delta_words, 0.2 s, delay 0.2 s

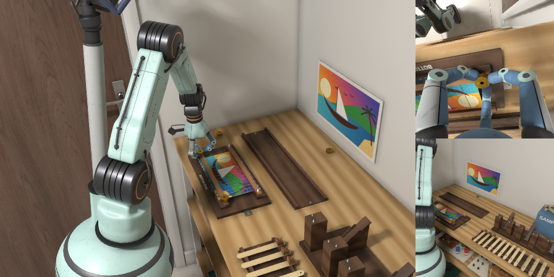R -119 878 1281, 1 100 0, 40 0 92, 19, tips 0 -20 132, 11 9 130, -13 12 131. Base. Camera 1691, -5 54 84, 100 10 0

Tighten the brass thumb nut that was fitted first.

R right 1 up 1 near 1 ccw 2 open 4t500498500i501501500m499500500 B500500500
